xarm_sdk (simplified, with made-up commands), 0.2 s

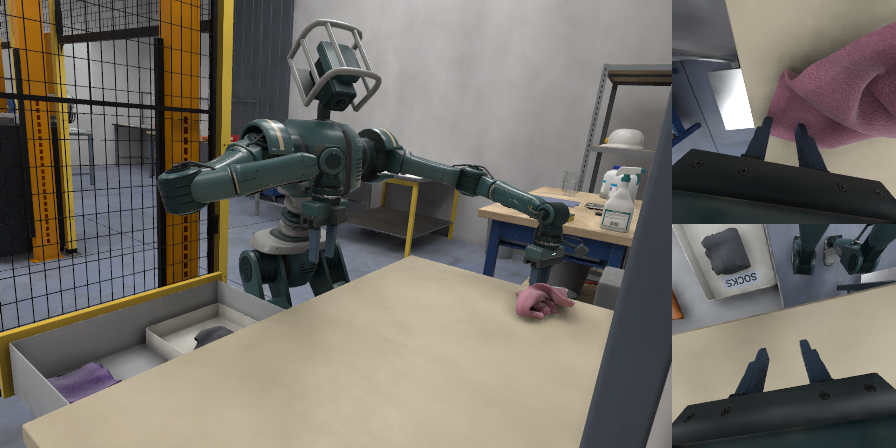R 343 -236 279, 1 0 -100, -21 98 -1, 44. L 597 324 172, 0 0 -100, -13 -99 0, 33. Base. Camera 1024 -820 568, -72 65 -24, 66 75 8
right.set_servo_cartesian([342.9, -235.9, 279.5, -179.7, 0.3, -167.8])
right.set_gripper_position(339)
left.set_servo_cartesian([596.9, 323.9, 172.1, -179.9, 0.0, -7.2])
left.set_gripper_position(254)
base.move(0.0, 0.0, 0.0)

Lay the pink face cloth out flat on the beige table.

right.set_servo_cartesian([343.3, -236.0, 279.2, -179.7, 0.2, -167.8])
left.set_servo_cartesian([596.9, 323.9, 167.0, -179.8, 0.0, -7.2])
base.move(0.2, -0.1, 0.0)
